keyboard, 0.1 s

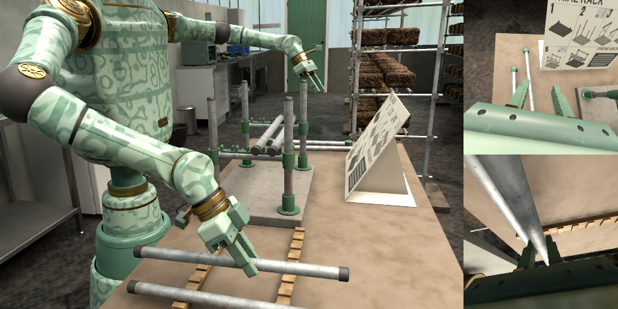R 20 403 597, 52 85 -14, 25 0 97, 21. L 333 218 1490, 50 81 -30, -52 0 -85, 44. Base. Camera 483, -1 30 95, 100 4 0

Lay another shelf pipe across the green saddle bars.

R> d1 r22 w9 q4 x21
